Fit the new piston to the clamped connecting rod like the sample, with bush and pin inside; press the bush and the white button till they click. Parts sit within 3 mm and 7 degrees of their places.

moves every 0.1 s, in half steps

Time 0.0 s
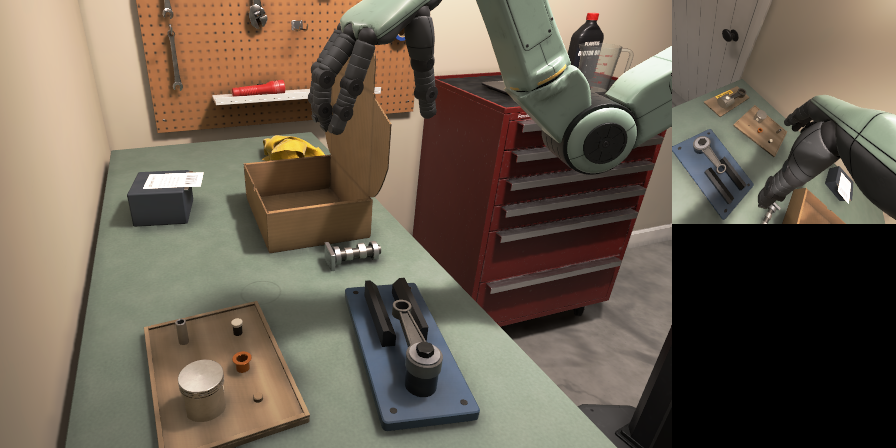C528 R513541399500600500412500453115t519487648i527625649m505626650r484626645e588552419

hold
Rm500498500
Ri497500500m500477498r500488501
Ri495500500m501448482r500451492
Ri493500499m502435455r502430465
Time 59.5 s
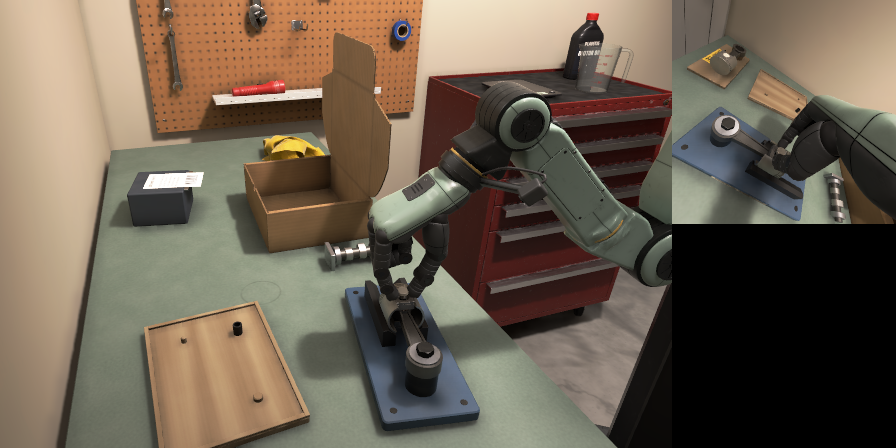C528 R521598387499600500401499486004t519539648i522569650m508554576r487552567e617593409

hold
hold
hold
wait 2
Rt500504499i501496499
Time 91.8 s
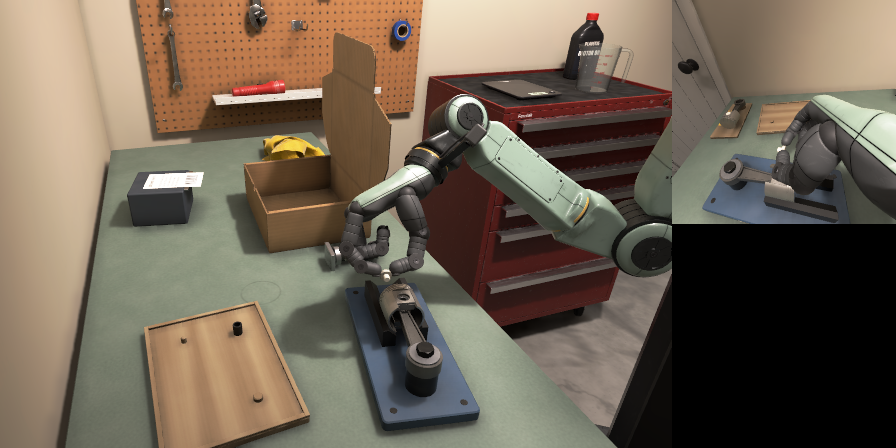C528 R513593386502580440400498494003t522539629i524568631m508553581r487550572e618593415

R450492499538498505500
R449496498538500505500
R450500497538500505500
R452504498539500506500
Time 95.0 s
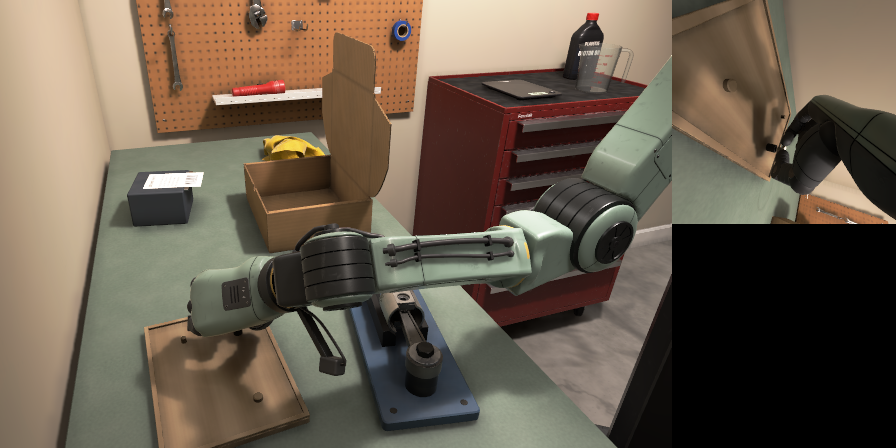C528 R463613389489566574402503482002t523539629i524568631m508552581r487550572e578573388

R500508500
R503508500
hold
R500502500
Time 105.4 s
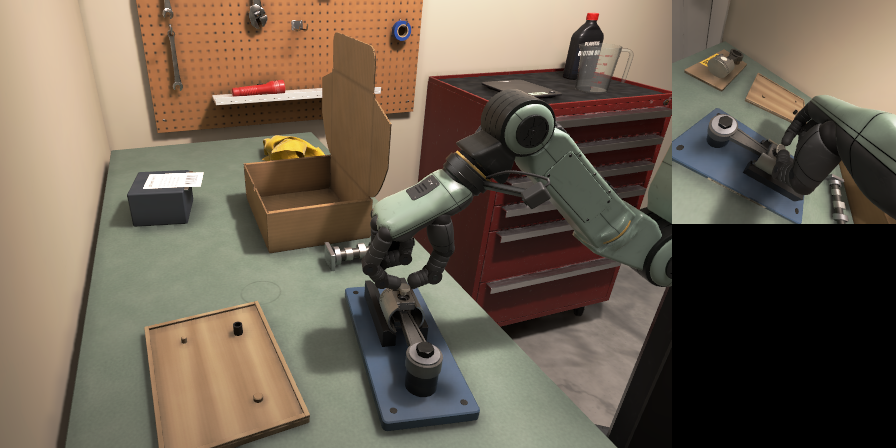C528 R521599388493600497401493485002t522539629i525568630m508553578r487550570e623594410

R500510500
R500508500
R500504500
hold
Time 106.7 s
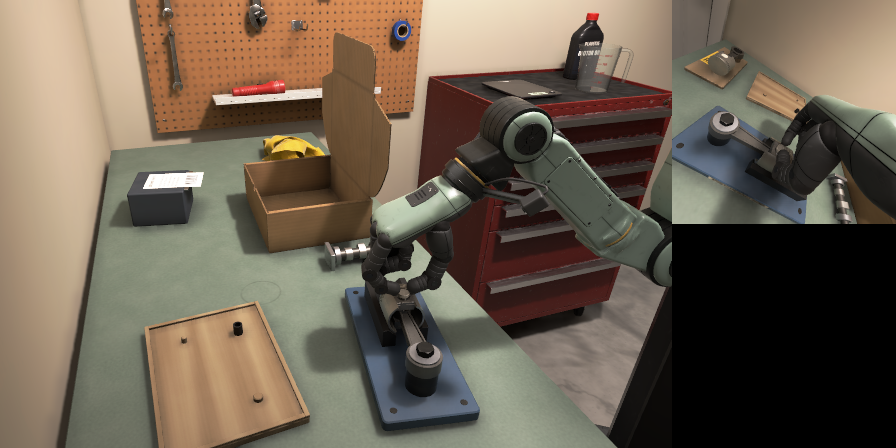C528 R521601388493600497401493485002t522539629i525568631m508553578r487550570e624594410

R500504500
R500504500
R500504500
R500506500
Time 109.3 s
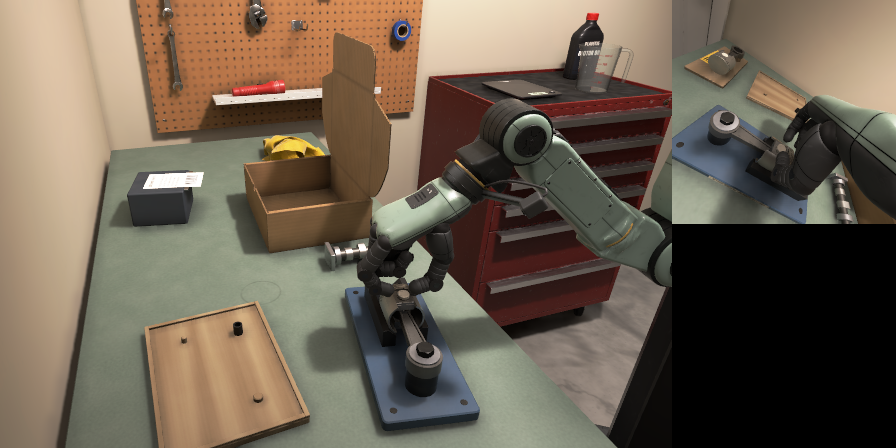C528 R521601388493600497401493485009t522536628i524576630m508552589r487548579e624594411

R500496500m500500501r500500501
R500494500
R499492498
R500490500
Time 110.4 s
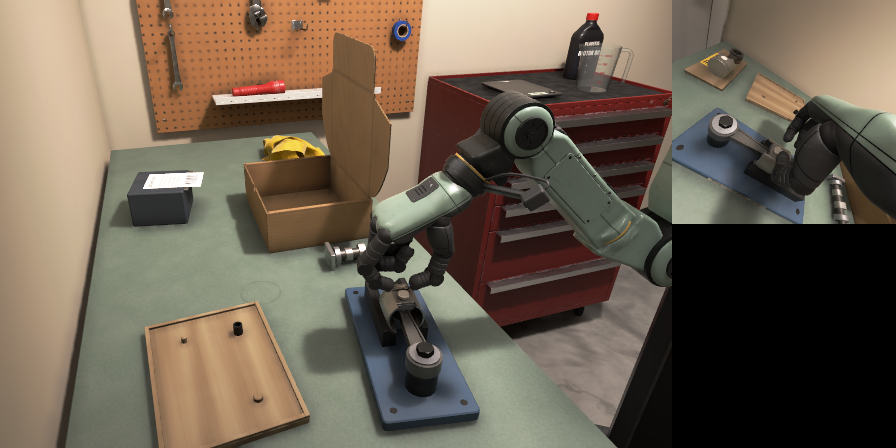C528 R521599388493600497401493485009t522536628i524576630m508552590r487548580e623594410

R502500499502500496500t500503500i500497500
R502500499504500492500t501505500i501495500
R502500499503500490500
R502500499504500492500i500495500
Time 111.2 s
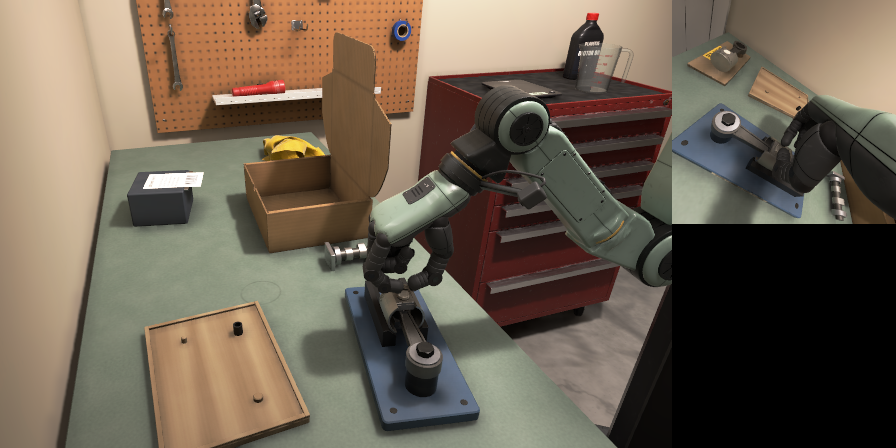C528 R522599388500600500401500485000t523542628i525566631m508552590r487548580e619594409

Ri500496500
Rt500504500
Rt500504500
Rt500504500
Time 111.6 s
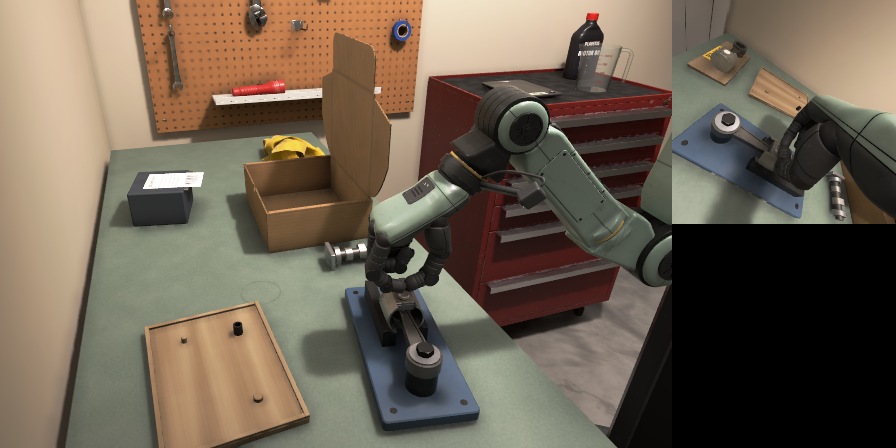C528 R522599388500600500401500485000t523546629i525563631m508552590r487548580e619593409

Rt500504500
Rt500501499i501497499m500500499r500500499
Rt500501498m500500497r500500497
R500504500m500499496r500500496
R498508501t500502499m500500496
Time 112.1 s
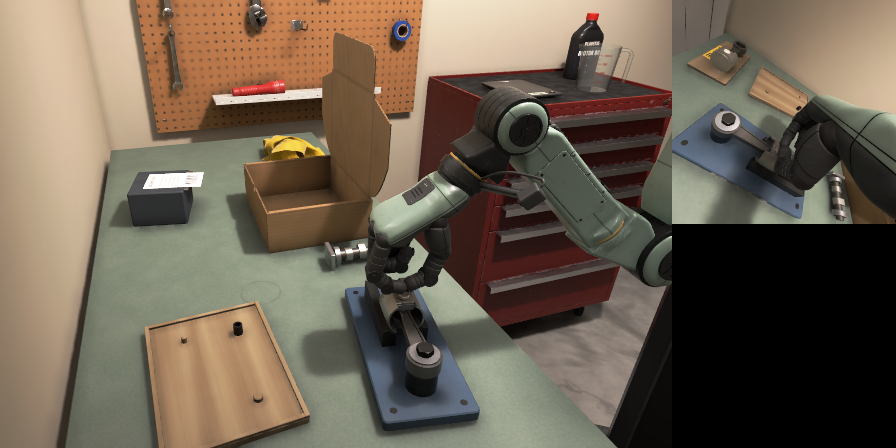C528 R522600388500600500401500485000t522547628i526562631m508552586r487548577e619594409

R498508501m500500496r500501497
R500508500i500498499
R501508502r500501498
R503510500i500498499m500500499
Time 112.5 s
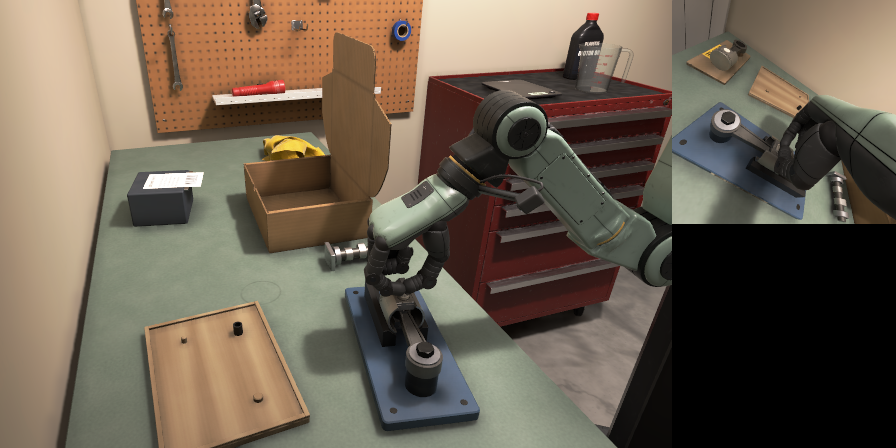C528 R521601388499600500401499485000t522547628i526562630m508552583r487549574e619594409

R503512500t501505498i501496498
R500512500t501508496i501493496m500501497r500501498
R500512500500500497500t501509496i501492496m500500496r500501497
hold
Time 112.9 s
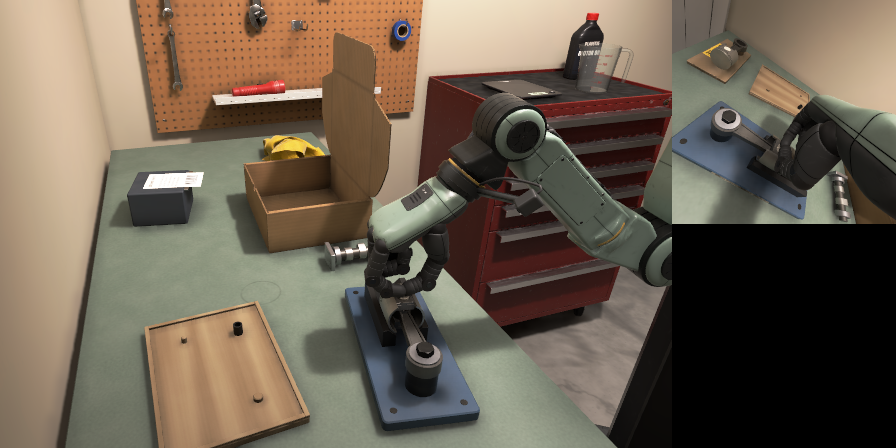C528 R521601388500600500401500485000t522548628i525561629m508553580r487550571e620594410

Rm500500497r500501497
Rm500501497r500501497
hold
Rm500501498
Rr500500499
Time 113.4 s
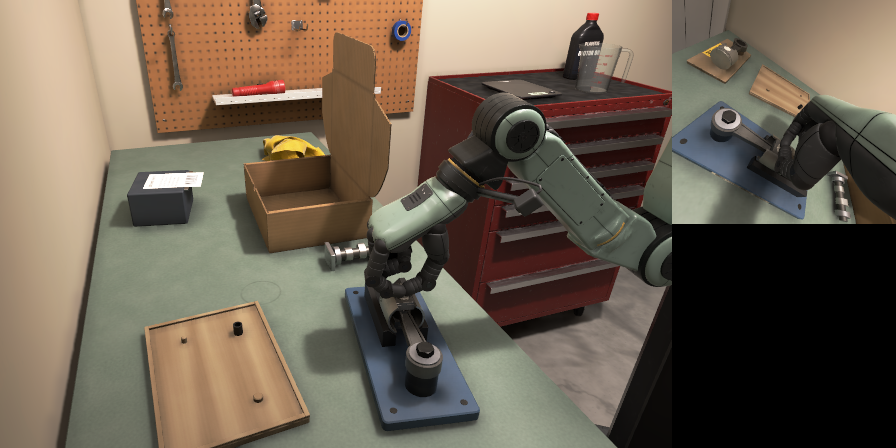C528 R521601388500600500401500485000t522548628i525561629m509554576r487551568e620594410

R503514500
R503522500
R500526500
R502530499
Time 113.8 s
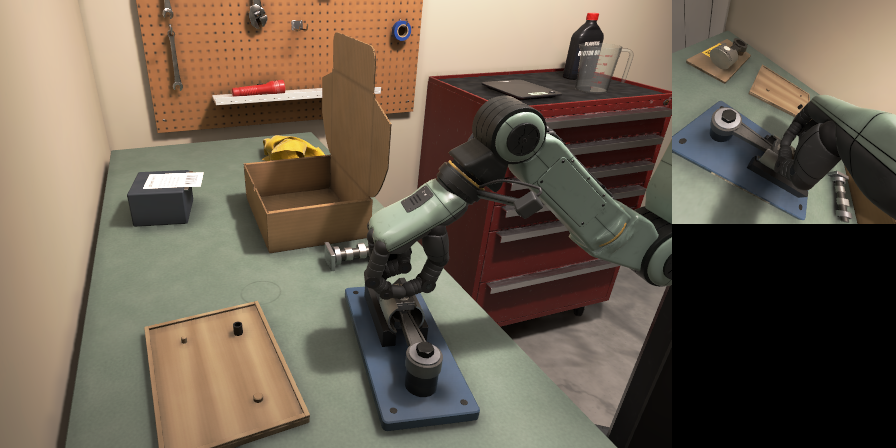C528 R521602388499600499401499486000t522547627i526561628m509554576r487551568e620594410

R502530499
hold
hold
R502510499t502515494i502488494m500500501r500500501
R502490499t504523487i504481487
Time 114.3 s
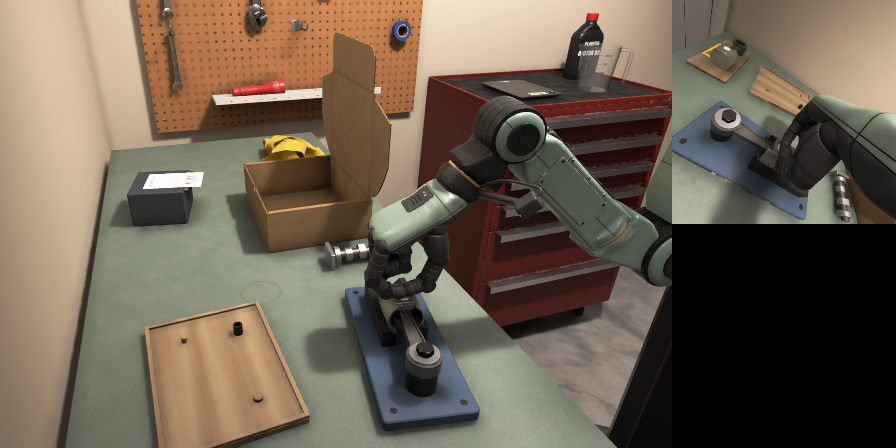C528 R521602388499600499401499486000t522548627i526561629m509554576r487551568e620594410

R502466499500500503500t505524484i505478484
R504442502498500511500
R507430502497500517500t503513491i502489491m500499503r500499502
R506430501497500522500t501493499i499511499m499500507r500498507
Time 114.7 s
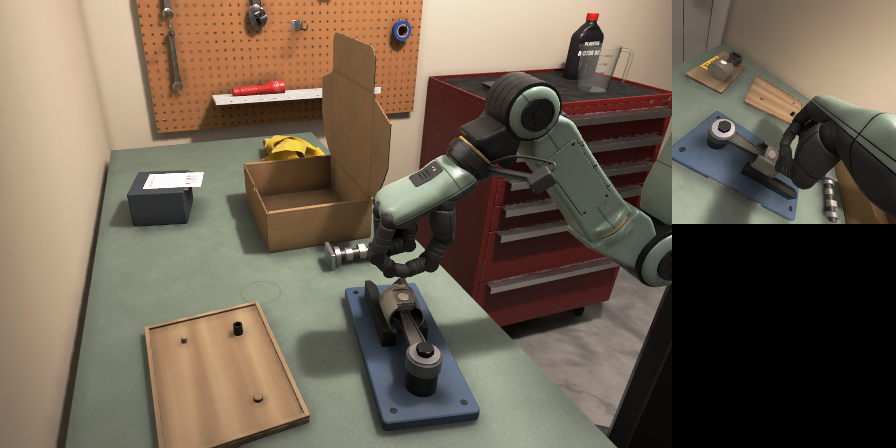C528 R522593388494600499401494486000t522549628i526561629m508554577r487551569e618594409

R503444500495500521500t500478502i497523501m499499512r500497509
R503462500496500515500t500475503i497524502m500499509r500498508
R500480500i497520502m500499506r500499505
R500494500t500490500
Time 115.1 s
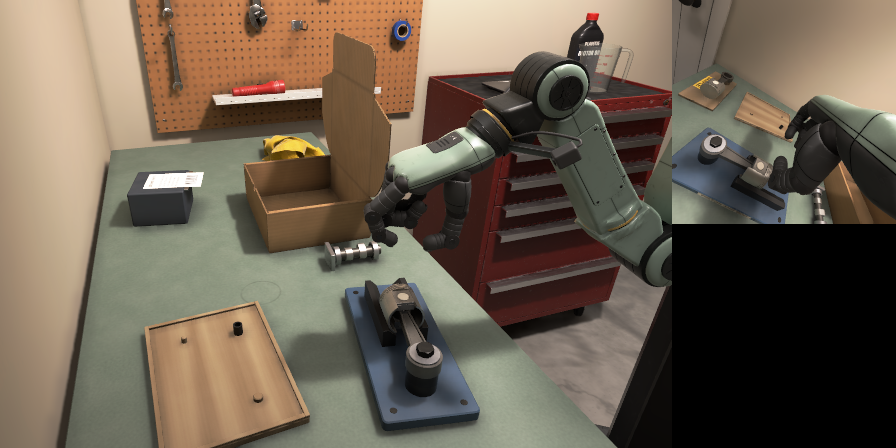C528 R522582388481598496403481486020t522528630i523583630m508552588r487548578e620594410

Rt500496499
hold
hold
hold
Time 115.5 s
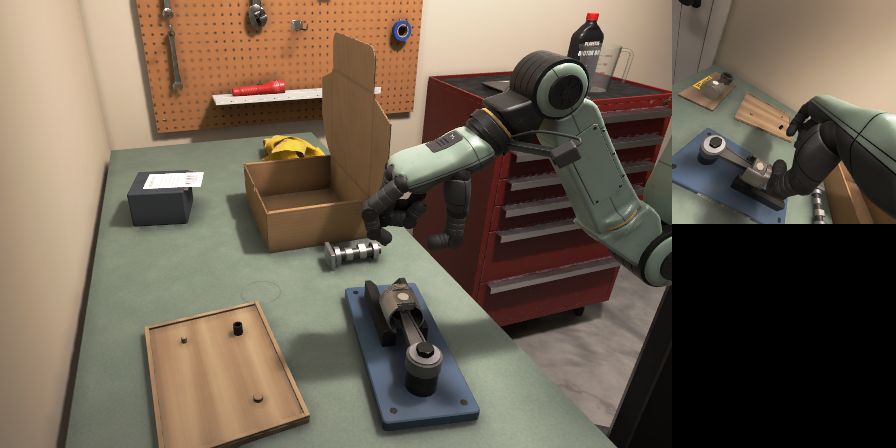C528 R522582388481598496403481486029t522522629i522590630m508552589r487548579e620594410

hold
hold
hold
hold
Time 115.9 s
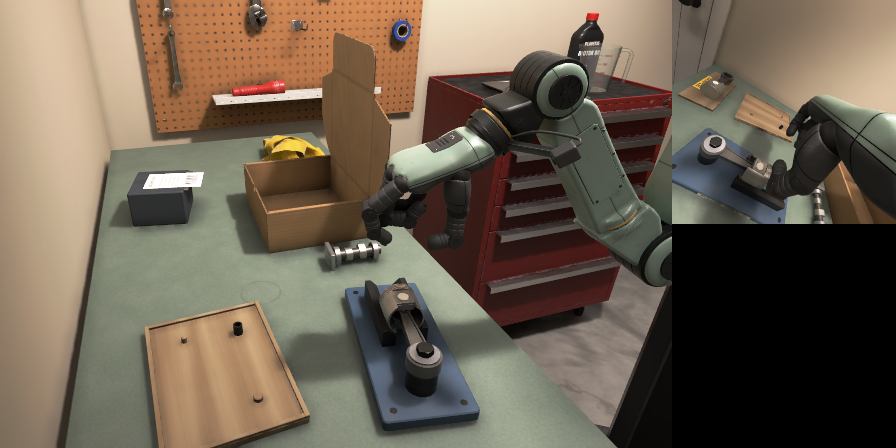C528 R522582388481598496403481486029t522522629i522590630m508552589r487548579e620594410

hold
hold
hold
hold
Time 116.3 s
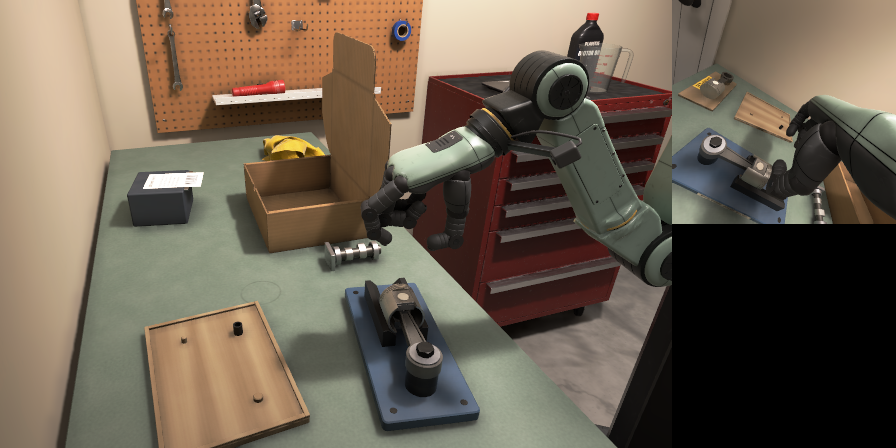C528 R522582388481598496403481486029t522522629i522590630m508552589r487548579e620594410

done
